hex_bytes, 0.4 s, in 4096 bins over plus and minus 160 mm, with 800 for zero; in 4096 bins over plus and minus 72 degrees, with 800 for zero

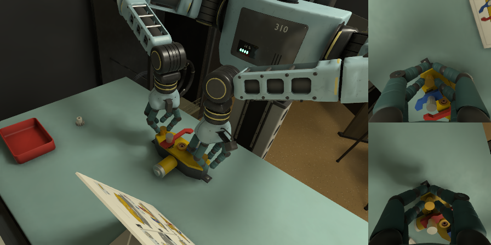R -16 447 546, -2 100 8, 94 -1 33, 2, tips 19 -12 129, 19 7 128, -19 16 132, -19 -16 132. L 114 446 410, 2 100 -8, -94 0 -33, 4, tips 19 13 129, 19 -8 129, -19 -16 132, -19 16 131. Base. Camera 524, 7 62 78, 99 -12 0

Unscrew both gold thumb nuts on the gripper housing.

7B574B7FA87680029AFFF8008A77B780070777D8007097768008F67767B37577F587E8002A1FFF8007607BD8008F27888008F2783800713785800800800
